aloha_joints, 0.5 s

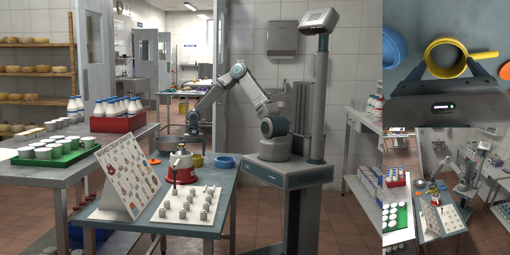R joints 92 45 41 109 -43 43 -97, 291 -427 65, -1 0 -100, 94 -34 -1, 103. Torso joints 467. Base. Camera 1249 1441 609, -44 -88 -18, -89 45 0
[1.607, 0.779, 0.708, 1.902, -0.744, 0.751, -1.693, 0.94, 0.467, 0.000, 0.000, 0.000]

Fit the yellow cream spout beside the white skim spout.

[1.624, 0.632, 0.783, 1.903, -0.589, 0.860, -1.544, 0.89, 0.467, 0.000, 0.000, 0.000]
